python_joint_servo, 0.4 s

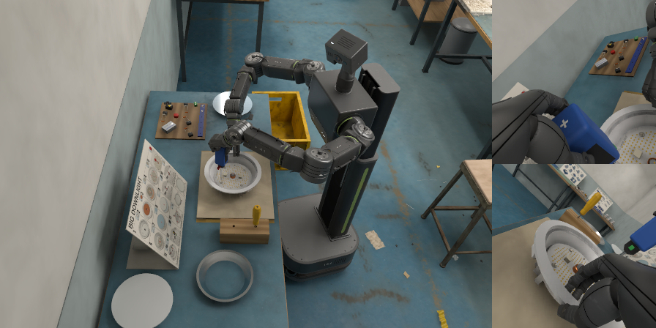R joints 71 52 -85 112 90 -42 -22, 465 -74 75, 4 14 -99, 26 95 15, 14, tips 15 27 104, 21 54 106, 6 54 105, -9 36 47, -18 35 43. L joints 111 36 -106 93 105 -48 11, 567 54 237, -7 -8 -99, -71 71 -1, 36, tips 13 -13 104, 21 -62 105, 6 -61 105, -9 -36 47, -18 -35 42. Torso joints 688. Base. Camera 847 1167 1410, -22 -64 -74, -96 28 5
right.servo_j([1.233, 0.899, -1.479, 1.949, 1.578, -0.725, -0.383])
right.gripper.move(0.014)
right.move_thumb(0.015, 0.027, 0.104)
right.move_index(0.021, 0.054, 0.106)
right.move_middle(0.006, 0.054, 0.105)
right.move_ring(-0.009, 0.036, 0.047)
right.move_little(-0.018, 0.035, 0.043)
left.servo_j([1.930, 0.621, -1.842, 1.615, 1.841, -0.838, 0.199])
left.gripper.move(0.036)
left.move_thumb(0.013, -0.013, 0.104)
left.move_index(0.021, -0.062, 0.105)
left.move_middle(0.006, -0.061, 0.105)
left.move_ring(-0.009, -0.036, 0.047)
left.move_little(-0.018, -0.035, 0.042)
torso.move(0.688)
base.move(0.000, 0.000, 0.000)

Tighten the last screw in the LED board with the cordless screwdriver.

right.servo_j([1.238, 0.895, -1.481, 1.948, 1.576, -0.737, -0.380])
right.gripper.move(0.000)
right.move_thumb(0.017, 0.059, 0.087)
right.move_index(0.017, 0.035, 0.098)
right.move_middle(0.004, 0.039, 0.097)
right.move_ring(-0.009, 0.035, 0.047)
left.servo_j([1.909, 0.626, -1.852, 1.632, 1.813, -0.812, 0.213])
left.gripper.move(0.021)
left.move_thumb(0.016, -0.049, 0.092)
left.move_index(0.018, -0.044, 0.100)
left.move_middle(0.005, -0.045, 0.099)
